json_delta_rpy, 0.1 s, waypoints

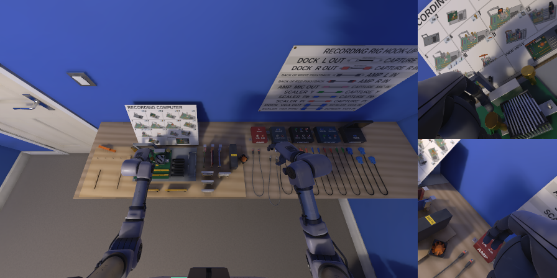R 432 -330 246, 0 0 -100, 96 26 0, 62, tips 15 8 124, 24 85 125, 5 85 125, -11 40 66, -27 38 59. L 463 361 85, -2 1 -100, -99 -15 2, 19, tips 15 -23 124, 23 -70 126, 5 -43 74, -11 -40 66, -27 -38 60. Base. Head 0 66. Camera 220 0 926, 41 0 -91, 0 -100 0

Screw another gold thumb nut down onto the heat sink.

{"right": {"position": {"x": 0.2, "y": 0.0, "z": 0.1}, "thumb": {"thumb_x": 0.3, "thumb_y": -0.8, "thumb_z": 0.1}, "index": {"index_x": 0.2, "index_y": 0.1, "index_z": 0.0}, "middle": {"middle_x": 0.0, "middle_y": -0.2, "middle_z": 0.0}, "ring": {"ring_x": 0.0, "ring_y": 0.0, "ring_z": 0.1}, "little": {"little_x": -0.5, "little_y": -0.3, "little_z": -1.0}}, "left": {"position": {"x": -0.9, "y": -2.6, "z": -0.5}, "rotation": {"roll": 0.1, "pitch": -0.8, "yaw": 40.4}, "thumb": {"thumb_x": -0.4, "thumb_y": 0.6, "thumb_z": 0.0}, "index": {"index_x": 0.4, "index_y": -0.5, "index_z": 0.0}, "middle": {"middle_x": 0.0, "middle_y": 0.1, "middle_z": -0.8}, "ring": {"ring_x": -0.2, "ring_y": 0.0, "ring_z": 0.1}, "little": {"little_x": -0.3, "little_y": 0.1, "little_z": 0.1}}, "base": {"forward": 0.0, "left": 0.5, "turn_left": 0.0}, "head": {"pan": 0.2, "tilt": -0.1}}
